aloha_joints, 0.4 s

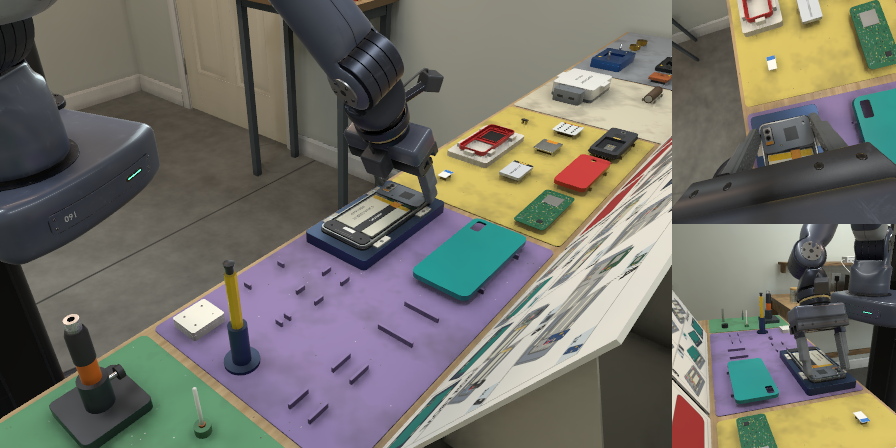R joints -18 53 88 50 31 81, 524 247 40, 13 46 -88, 97 -26 0, 71. Torso joints 545. Base. Camera 713 -456 449, -33 77 -55, 92 38 -1
[-0.317, 0.932, 1.544, 0.875, 0.548, 1.416, 0.65, 0.545, 0.000, 0.000, 0.000]

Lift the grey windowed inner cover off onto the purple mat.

[-0.317, 0.934, 1.544, 0.875, 0.547, 1.416, 0.60, 0.545, 0.000, 0.000, 0.000]
